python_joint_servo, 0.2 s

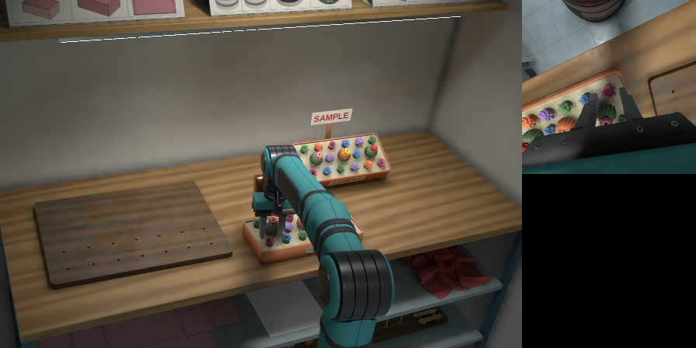R joints 1 -4 107 0 77 -1, 613 -10 88, 0 0 -100, -1 100 0, 38. Base. Camera -756 440 1190, 81 -24 -54, -22 -97 10
arm.servo_j([0.017, -0.066, 1.870, -0.003, 1.339, -0.023])
arm.gripper.move(0.038)
base.move(0.000, 0.000, 0.000)

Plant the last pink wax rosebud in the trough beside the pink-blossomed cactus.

arm.servo_j([0.029, -0.068, 1.764, -0.003, 1.439, -0.036])
arm.gripper.move(0.078)
